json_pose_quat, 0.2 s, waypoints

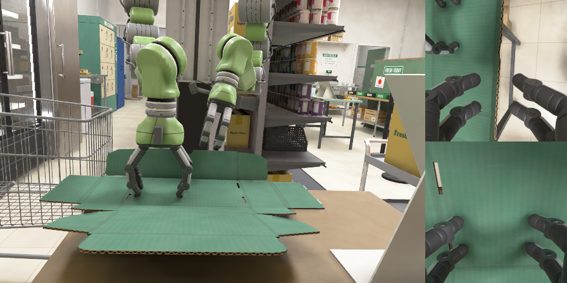R 613 -82 18, 1 0 -100, 1 100 0, 71, tips 18 -43 146, 18 43 147, -18 42 147, -18 -42 147. L 473 31 86, 36 -23 -90, -93 -1 -36, 34, tips 19 25 147, 18 -25 146, -18 -25 147, -18 25 147. Base. Camera 1224 -35 253, -97 9 -21, 8 100 5
{"right": {"position": [0.613, -0.082, 0.018], "rotation": [0.006, 0.007, 1.000, 0.001], "gripper": 0.071, "thumb": [0.018, -0.043, 0.146], "index": [0.018, 0.043, 0.147], "middle": [-0.018, 0.042, 0.147], "ring": [-0.018, -0.042, 0.147]}, "left": {"position": [0.473, 0.031, 0.086], "rotation": [0.049, -0.680, 0.700, -0.213], "gripper": 0.034, "thumb": [0.019, 0.025, 0.147], "index": [0.018, -0.025, 0.146], "middle": [-0.018, -0.025, 0.147], "ring": [-0.018, 0.025, 0.147]}, "base": [0.000, 0.000, 0.000]}

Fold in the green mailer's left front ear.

{"right": {"position": [0.610, -0.083, 0.009], "rotation": [-0.001, 0.006, 1.000, 0.001], "gripper": 0.070, "index": [0.018, 0.042, 0.147], "middle": [-0.018, 0.041, 0.146], "ring": [-0.018, -0.046, 0.148]}, "left": {"position": [0.473, 0.044, 0.094], "rotation": [0.048, -0.648, 0.732, -0.206], "gripper": 0.027, "thumb": [0.019, 0.022, 0.147], "index": [0.018, -0.024, 0.146], "middle": [-0.018, -0.024, 0.147], "ring": [-0.018, 0.022, 0.147]}, "base": [0.000, 0.000, 0.001]}
